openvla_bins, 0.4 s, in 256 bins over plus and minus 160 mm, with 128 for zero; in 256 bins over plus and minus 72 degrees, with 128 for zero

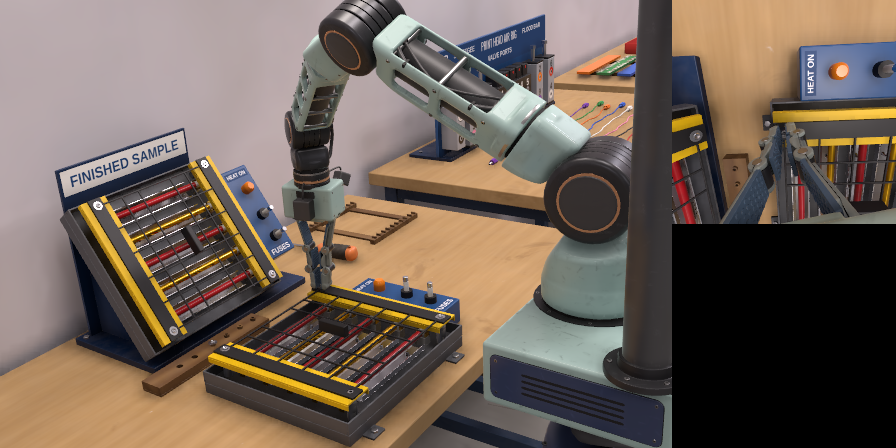R -28 96 1509, 8 93 36, 91 8 -41, 8. Base. Camera 714, -8 -93 -36

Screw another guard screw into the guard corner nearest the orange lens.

128 128 128 134 206 158 0 128 128 128
